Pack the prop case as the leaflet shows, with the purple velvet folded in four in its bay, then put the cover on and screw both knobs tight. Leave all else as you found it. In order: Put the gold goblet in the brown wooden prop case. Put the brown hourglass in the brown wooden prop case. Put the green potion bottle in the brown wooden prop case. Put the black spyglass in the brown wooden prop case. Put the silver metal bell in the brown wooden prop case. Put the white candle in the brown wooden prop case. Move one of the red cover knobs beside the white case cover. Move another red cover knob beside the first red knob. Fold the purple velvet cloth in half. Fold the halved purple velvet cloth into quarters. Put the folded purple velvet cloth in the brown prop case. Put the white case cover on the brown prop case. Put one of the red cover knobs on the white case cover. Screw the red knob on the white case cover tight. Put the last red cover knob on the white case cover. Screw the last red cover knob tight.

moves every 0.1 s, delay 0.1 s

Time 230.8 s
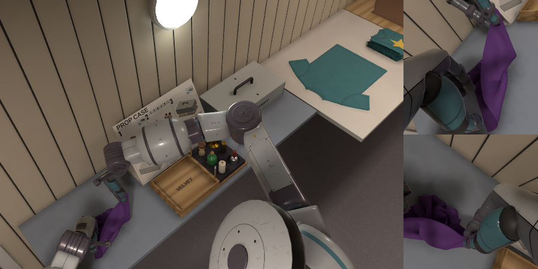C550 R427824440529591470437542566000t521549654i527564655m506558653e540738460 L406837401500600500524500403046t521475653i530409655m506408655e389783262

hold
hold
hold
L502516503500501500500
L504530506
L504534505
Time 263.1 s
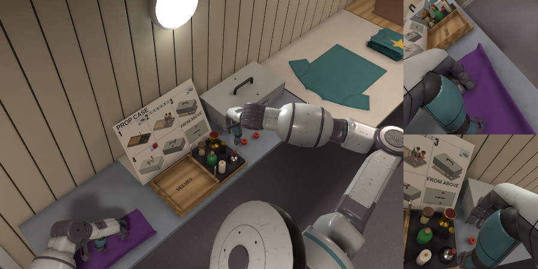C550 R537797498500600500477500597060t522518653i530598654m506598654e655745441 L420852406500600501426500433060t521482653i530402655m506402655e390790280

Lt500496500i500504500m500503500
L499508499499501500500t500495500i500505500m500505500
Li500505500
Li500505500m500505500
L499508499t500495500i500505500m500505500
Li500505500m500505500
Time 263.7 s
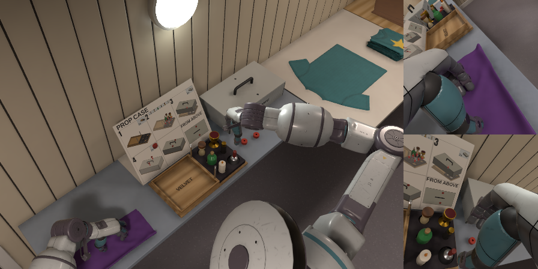C550 R537797498500600500477500597060t522518653i530598654m506598654e655745441 L421852406500600500425500434054t521481653i530406655m506407654e390790280

Li500505500m500505500
L499508499500499500500t500495500i500505500m500505500
Li500505500m500505500
Lt500495500i500505500m500505500
Lt501494500i500505500m500505500
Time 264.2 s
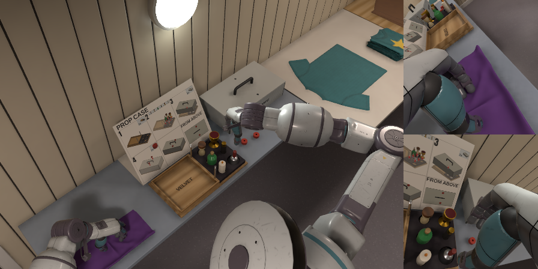C550 R537797498500600500477500597060t522518653i530598654m506598654e655745441 L421852406500600500426500433045t521478653i530412655m506414654e390790280

Li500505500m500505500
Lt501494500i500505500m500505500
Lt500494500i500505500m500505500
Lt500494500i500505500m500505500
Lt500493500i500505500m500505500
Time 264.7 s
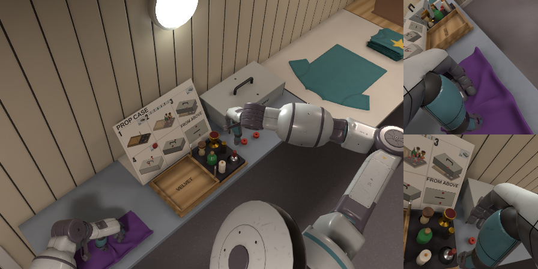C550 R537797498500600500477500597060t522518653i530598654m506598654e655745441 L420852406500600500426500433034t521475654i530418655m506422655e390790280

Lt501497500i500505500m500505500
Li500505500m500505500
Li500505500m500505500
Li500505500m500505500
Li500505500m500505500
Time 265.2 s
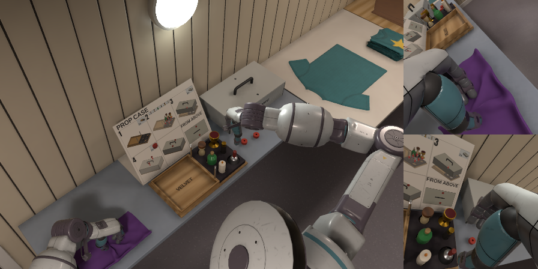C550 R537797498500600500477500597060t522518653i530598654m506598654e655745441 L420852406499600500426500433026t521474654i529426655m506429655e390790280

Li500505500m500505500
Li500505500m500505500
Li500506500m500505500
Li501506500m500505500
Li501506500
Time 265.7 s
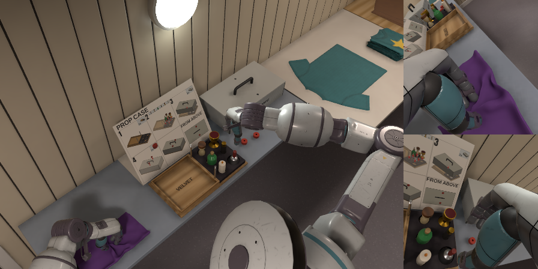C550 R537797498500600500477500597060t522518653i530598654m506598654e655745441 L421852406499600500426500433018t521474654i529433655m506436655e390790280

Lt501493500m500501500
Lt501484497i499506497m500503498
Lt502475495i499511495m500506497
Lt503470492i499514493m500508496
Lt503477494i499511495
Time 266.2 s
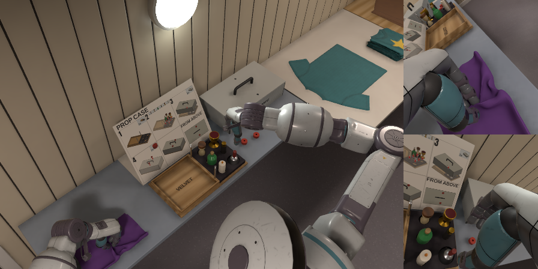C550 R537797498500600500477500597060t522518653i530598654m506598654e655745441 L420852406499600500426499433001t521463652i530442653m506441653e390790280

hold
L500506500t503477493i499512495
L500496500i501514494e499495499
L500483500t504477493
L499472500
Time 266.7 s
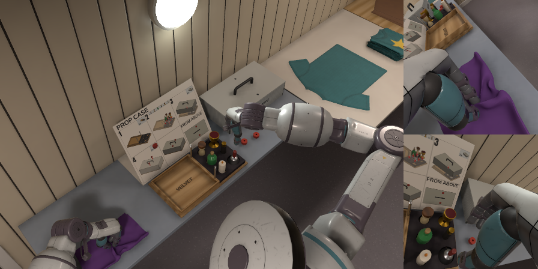C550 R537797498500600500477500597060t522518653i530598654m506598654e655745441 L420850406499600500426499433000t521462653i533442653m505442653e390789280

L500469499t502476493i494511495
L500477500i493510496
hold
L500500500t503476492i496513494
L500501500
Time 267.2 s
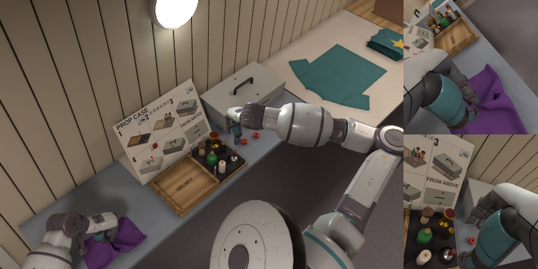C550 R537797498500600500477500597060t522518653i530598654m506598654e655745441 L420840406500600500426500433000t520462653i530441654m505442653e389784279

Li500514494
hold
hold
Lt504475492
hold
L500494500
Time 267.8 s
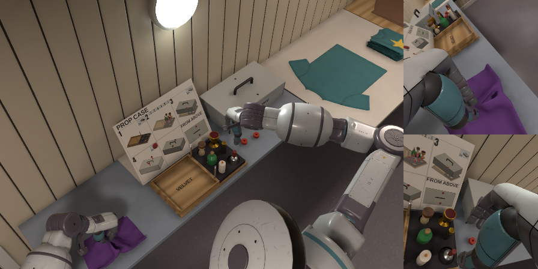C550 R537797498500600500477500597060t522518653i530598654m506598654e655745441 L420840406500600500426500433000t519462653i526442653m505441653e389784279

L500474500e496487501
L500454500e494479502
L501447502e494477504
L505450505e495479509
L511453514500499500500e497481519
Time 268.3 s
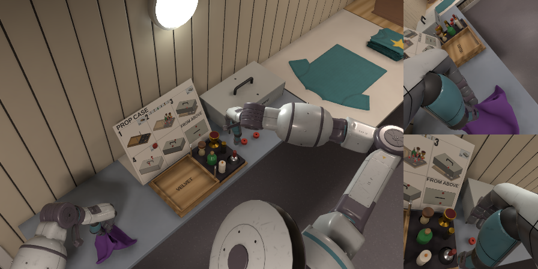C550 R537797498500600500477500597060t522518653i530598654m506598654e655745441 L421821406500600501426500433000t519462653i526442653m505441653e387777280

L517459524500498499500e499483527
L524470532499498499500e502488536
L530482536499498500500e505493540
L535492539e509499544
L537498540e511500544
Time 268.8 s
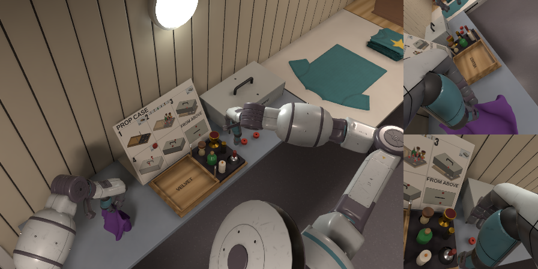C550 R537797498500600500477500597060t522518653i530598654m506598654e655745441 L432805421500600500428500431000t519462653i526442653m505441653e387770296

L538502540e513500544
L537504539e515501543
L537507538e517504541
L536511536e517504537
L535514534e518505535
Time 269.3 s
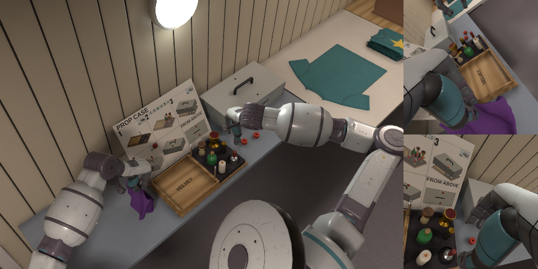C550 R537797498500600500477500597060t522518653i530598654m506598654e655745441 L452806443500600499428500431000t519462653i526442653m505441653e394770320

L534517531502500499500e519508532
L530520528503500498500
L525524524504500497500
L522528521505500496500
L521529520506500495500
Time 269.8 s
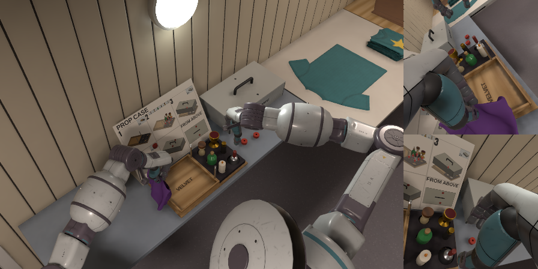C550 R537797498500600500477500597060t522518653i530598654m506598654e655745441 L469817458504600502428504431000t519462653i526442653m505441653e404775336

L520530519506500495500
L521530519505500495500e514524508
L521530520505499496500e515522509
L521529520505500496500e517523509
L519526518505500496500e518521509
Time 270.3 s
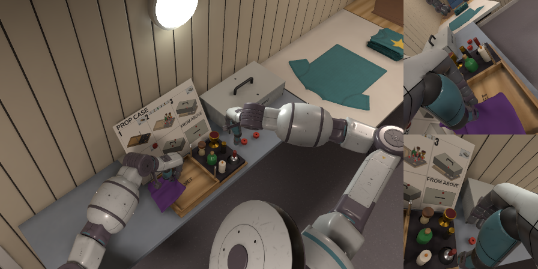C550 R537797498500600500477500597060t522518653i530598654m506598654e655745441 L481832470512599511429516432000t519462653i526441653m505441653e412788342

L517523517
L516519515
L515517514
L515516514
L513513512
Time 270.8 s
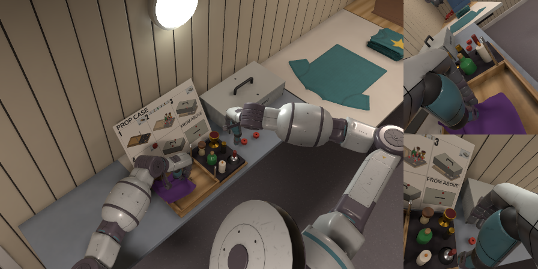C550 R537797498500600500477500597060t522518653i530598654m506598654e655745441 L490843479515598514429520432000t519462653i526441653m505441653e422796349

L508507507501500500500
hold
hold
hold
hold
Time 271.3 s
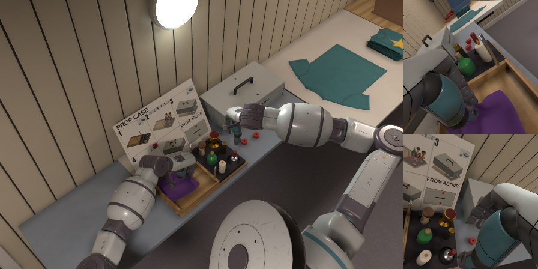C550 R537797498500600500477500597060t522518653i530598654m506598654e655745441 L492845481515598514429521432000t519462653i526441653m505441653e426797352

L502500502t504476493m501505497
L504500503t504484496i503504498m501497499
L505500504t503496499i502489501m501486501
L504500504t502502500i502485500m501486500
L503500504t502504500i502479501m500482500
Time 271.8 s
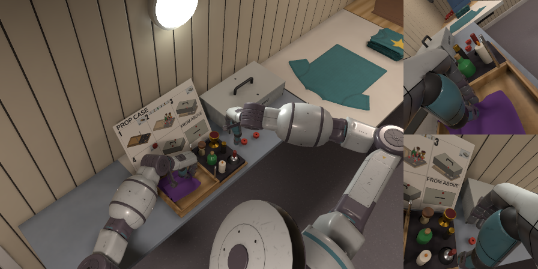C550 R537797498500600500477500597060t522518653i530598654m506598654e655745441 L494845482515598514429521433004t521459652i528437654m506433654e427797353

L504500504i502482500m500489501
L504500504t500503501i501491501m500494501
L504500504i500499500
L503500502
hold
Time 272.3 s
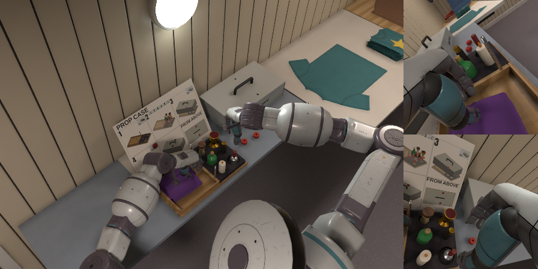C550 R537797498500600500477500597060t522518653i530598654m506598654e655745441 L496845485515598514429521433025t521465654i530419655m506419655e429797355

hold
L499500500
hold
L500498500t500501500i500499500m500499500e497496501
L500488500t500504500i500495500m500496500
L499477499500499500500m500495500
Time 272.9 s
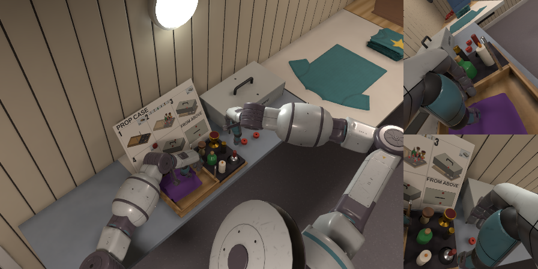C550 R537797498500600500477500597060t522518653i530598654m506598654e655745441 L496845485515598515429521432025t521465654i530420655m506419655e429797355

L497471492499493500500
L495472485497485501500
L491472478495479501500e475484483
L490472474494475501500e476486481
L488472472494472501500
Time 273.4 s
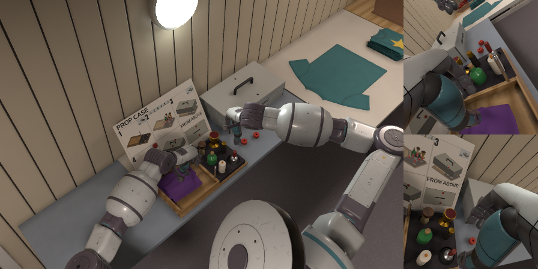C550 R537797498500600500477500597060t522518653i530598654m506598654e655745441 L494831479511599513444517419034t521469654i530415655m506414655e420789351

L488471470493470502500
L487470469493468502500
L487470469493468502500
L487470469492469502500e495479502
L488471470492469502500e498476507
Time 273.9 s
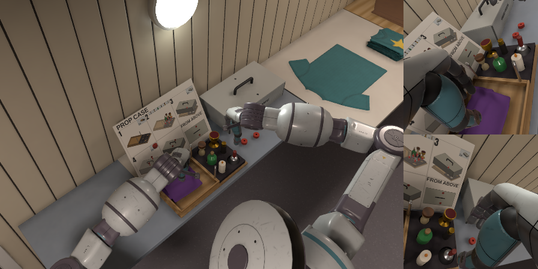C550 R537797498500600500477500597060t522518653i530598654m506598654e655745441 L486816462504600506496506400034t521469654i530415655m506414655e411782344

R500500500 L491479479494478502500
L496492491496490502500
hold
hold
hold
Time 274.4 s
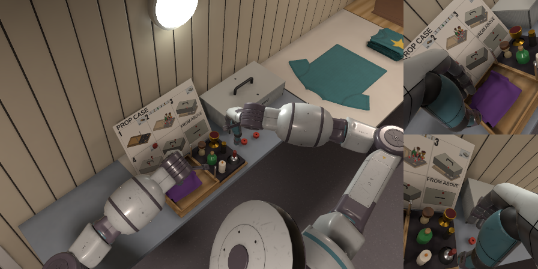C550 R537797498500600500477500597060t522518653i530598654m506598654e655745441 L482807453501600499528499404034t521469654i530415655m506414655e410775345

hold
hold
L501500500
L501500500
hold
hold
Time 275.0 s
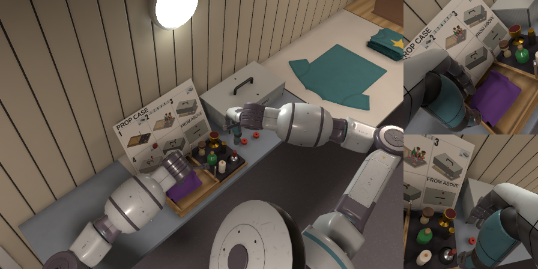C550 R537797498500600500477500597060t522518653i530598654m506598654e655745441 L483807453501600498528498404034t521469654i530415655m506414655e410775346

hold
B500498500
B500496500
B500493500
B500490500
B500488500
B500485500
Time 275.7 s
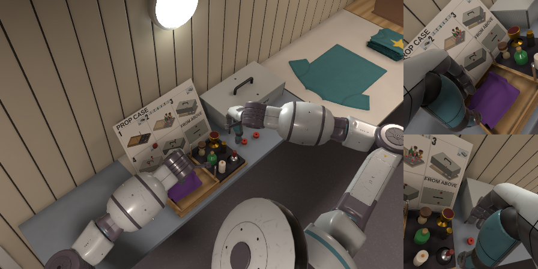C550 R538797500500600500477500597060t522518653i530598654m506598654e657745443 L484807455501600498528498404034t521469654i530415655m506414655e412775348

B500483500
B500481500
B500478500
B500476500
B500474500
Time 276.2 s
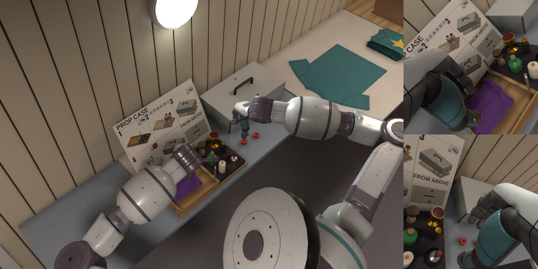C550 R545797507500600500477500597060t522518653i530598654m506598654e664745449 L491807461501600498528498404034t521469654i530415655m506414655e419775354

B500472500
B499470500
B499468500
B500467500
B500465500
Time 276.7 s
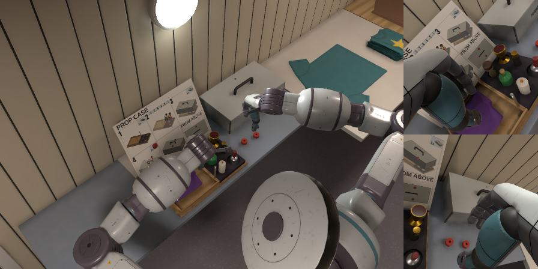C550 R557797517500600500477500597060t522518653i530598654m506598654e675745460 L503807472501600498528498404034t521469654i530415655m506414655e431775365

B500464500
B500463500
B500462500
B500461500
B500460500
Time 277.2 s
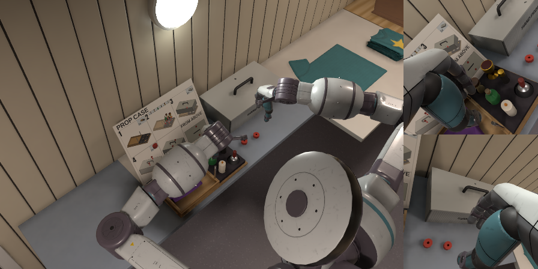C550 R571797531500600500477500597060t522518653i530598654m506598654e689745473 L517807485501600498528498404034t521469654i530415655m506414655e445775379

B500460500
B499460500
B499460500
B500459500
B500460500
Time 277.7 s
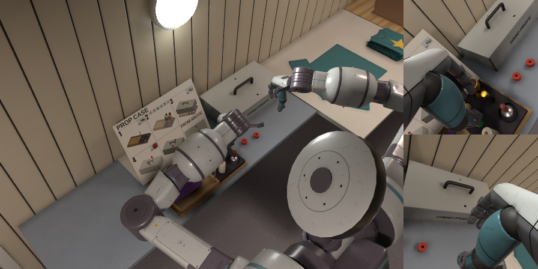C550 R587797546500600500477500597060t522518653i530598654m506598654e705745488 L533807500501600498528498404034t521469654i530415655m506414655e461775393

B500460500
B500461499
B500462499
B500463500
B500463501
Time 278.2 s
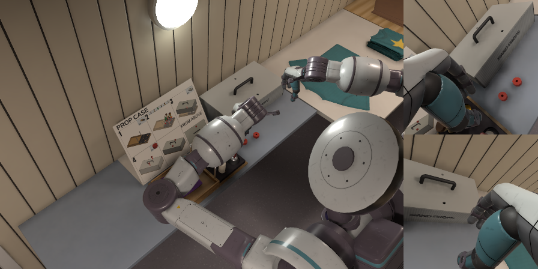C550 R603797561500600500477500597060t522518653i530598654m506598654e721745503 L549807515501600498527498404034t521469654i530415655m506414655e476775408

B500464500
B499466500
B499468500
B500470500
B500472500
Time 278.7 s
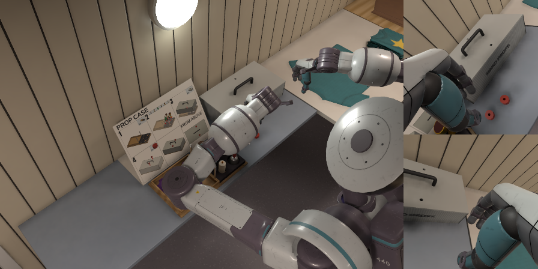C550 R617797574500600500477500597060t522518653i530598654m506598654e735745516 L562807528501600498528498404034t521469654i530415655m506414655e490775421

B500473500
B500475500
B500477500
B500480500
B500482500
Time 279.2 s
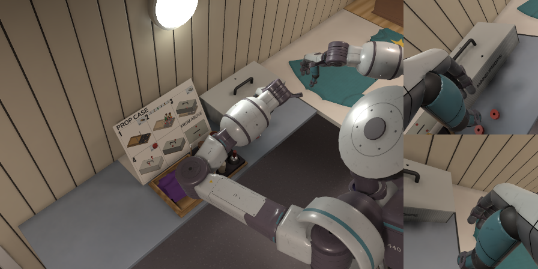C550 R627797583500600500477500597060t522518653i530598654m506598654e745745525 L573807538501600498528498404034t521469654i530415655m506414655e500775431

B500485500
B500487500
B500490500
B500492500
B500495500
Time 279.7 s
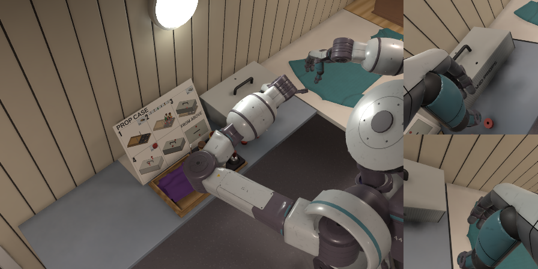C550 R632797589500600500477500597060t522518653i530598654m506598654e750745531 L578807543501600498528498404034t521469654i530415655m506414655e506775436

hold
hold
hold
hold
hold
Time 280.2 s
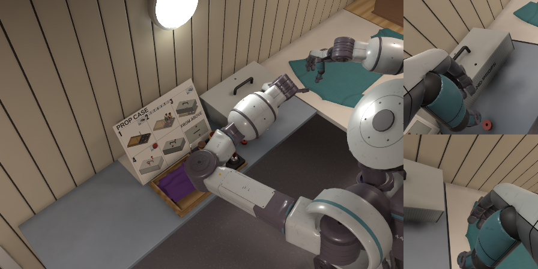C550 R633797589500600500477500597060t522518653i530598654m506598654e751745532 L579807544501600498528498404034t521469654i530415655m506414655e507775437

R475503504500497500500t500502500i500499500 L482501481500501500500
R449505507500495500500t500506500i500496500m500496500 L464502461500503500500e469504454
R435505507500494499500t500509500i500493500m500493500 L452504451500503500500e464503441
R435504507500494499500t500511500i500490500m500490500 L452504450500503499500e467502438
R439505508500494500500t500501500i500499500m501500500 L456503451500503499500e470501436
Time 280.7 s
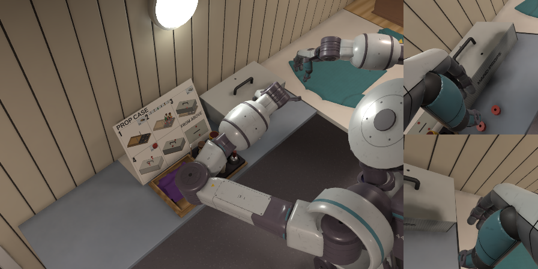C550 R616799592500600500471500596052t522523653i530594654m506595654e737739541 L567808531500600499525499403034t521469654i530415655m506414655e497776421

R442505509501494501500t500508499i500495500m500498500 L458503453499503500500e474499435
R441505509501494501500t500499500i500499500m500498500 L458502453499503500500e479497433
R439505509501494501500t500503500i500495500m500495500 L456503452499503500500e482496430
R438506508500494501500t500501500i500497500m500495500 L455504451499503500500e486495429
R438506508500493501500t500506499i500496499m500499499 L455503452500503499500e491493428
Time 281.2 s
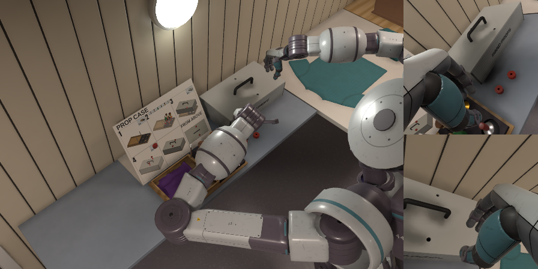C550 R583802596501600500460501592039t522529653i530588654m506589654e707732553 L545809505500600499519499402034t521469654i530415655m506414655e484775385

R439504509501493501500t501515497i500491498m500496499 L457502453500503499500e495490427
R445505509501494501500t500500501i500500501m500499500 L458503453499503500500e499488429
R465502505t500503500i500498500m500498500 L457502453499503500500e503486429
R488500502t499492502i500504501m500501501 L457503453500503500500e508486431
L458503452500503500500e512484432
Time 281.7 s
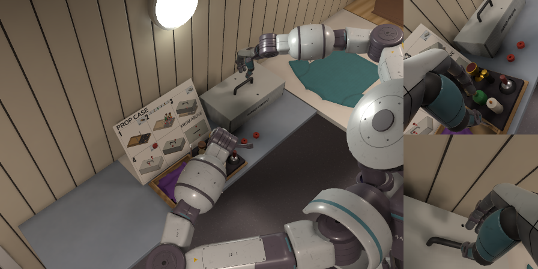C550 R554805599501600499451501587028t522535653i530583654m506585654e680731557 L521811479500600499513499401034t521469654i530415655m506414655e483770347

L458502452500503500500
Rt500498500 L457502453500503500500
L456504453499503499500
L456503454499502499500
L457503454500502500500
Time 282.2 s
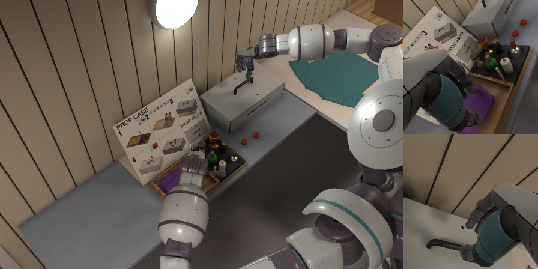C550 R554804600500600500451500587034t521531653i530585654m506586655e680731557 L498812453500600500507500400034t521469654i530415655m506414655e492761313

L457502453500503500500
L458502452499503500500
L457502453499503500500
L457504454500503500500
L457504454500503500500
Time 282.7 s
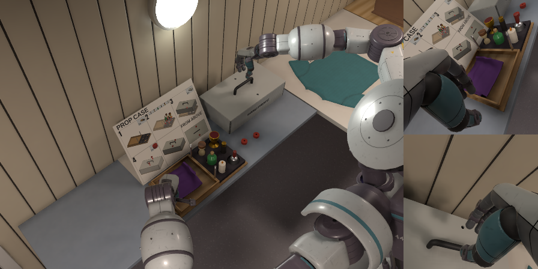C550 R554804600500600500451500587034t521531653i530585654m506586655e680731557 L476814428500600500502500400034t521469654i530415655m506414655e504752293

L460503456500503500500
L475501472
hold
R500501501 L500501501
L500500502
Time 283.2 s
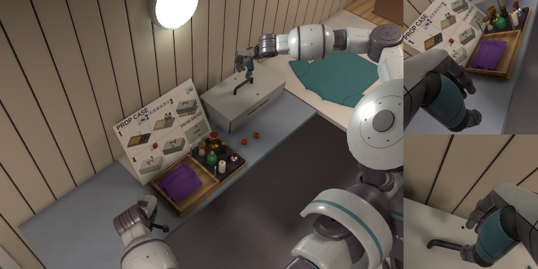C550 R554804599500600500451500587034t521531653i530585654m506586655e680731557 L460815410500600501498501400034t521469654i530415655m506414655e510747286

R500504500t500501500i500499500m500499500
R501518499
R501534498500501500500e496513502
R501540499500502500500e494514502
R500534500e496510501
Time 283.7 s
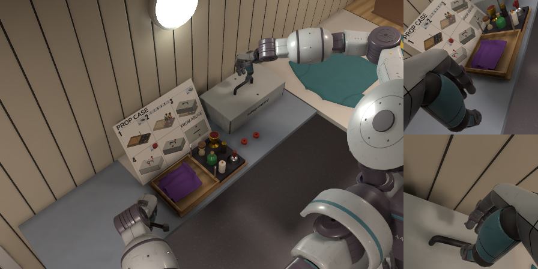C550 R555812599500600500452500587032t521532653i530584654m506585654e679734557 L460815410500600501498501400034t521469654i530415655m506414655e509747286

R501529500
R500524499
R501515499
R500504500
hold
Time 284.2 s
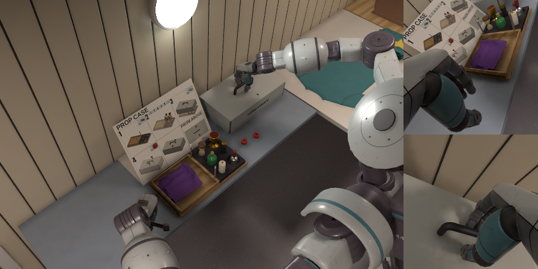C550 R555826599500600500452500588032t521532653i530584654m506585654e677739558 L460815411500600500498500400034t521469654i530415655m506414655e509746286

R500500500
hold
hold
R500499500
R501499499
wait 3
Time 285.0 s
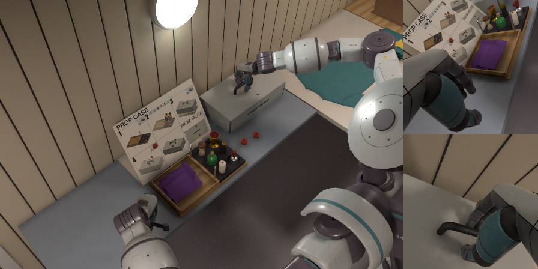C550 R555826599500600500453500588032t521532653i530584654m506585654e678739558 L460815411500600501498501400034t521469654i530415655m506414655e509746286

Rt500503500i500497500m500497500
R499500500500501500500t500505500i500496500m500495500
Ri500496500m500495500
R500500500500500500500t500504500i500496500m500495500
Rt500504500i500496500m500495500
Rt500504500i500496500m500495500
